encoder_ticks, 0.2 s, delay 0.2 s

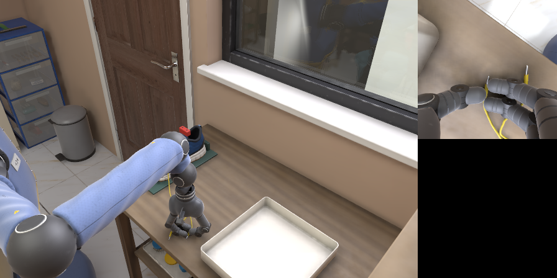R joints 141 64 -138 115 -81 17 -7, 629 -511 2, 0 0 -100, -76 65 0, 0, tips 0 -13 158, 15 9 160, -15 5 160. Torso joints 399. Base. Camera 374 -1256 961, 33 74 -59, 91 -42 -2
3647,2782,477,3351,1126,2243,1972,0,0,-13,158,15,9,160,-15,5,160,399,0,0,2048

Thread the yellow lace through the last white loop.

3647,2781,477,3352,1126,2242,1973,0,0,-7,156,15,5,159,-15,4,158,399,0,0,2048
